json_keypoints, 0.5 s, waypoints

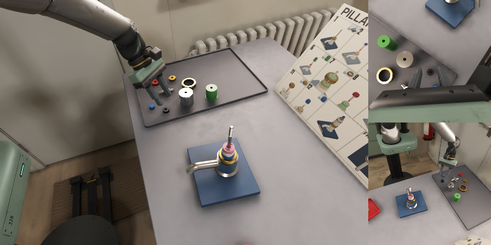R 578 217 71, 28 -34 -90, -77 -64 0, 39. Base. Camera 527 -292 530, 13 63 -76, 95 -31 -9
{"arm": {"points": [544.3, 258.0, 178.7, 600.5, 235.7, 71.0, 555.5, 198.1, 71.2]}, "base": [0.0, 0.0, 0.000]}

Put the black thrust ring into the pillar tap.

{"arm": {"points": [543.1, 257.4, 130.0, 599.3, 236.1, 22.1, 554.3, 198.5, 22.0]}}
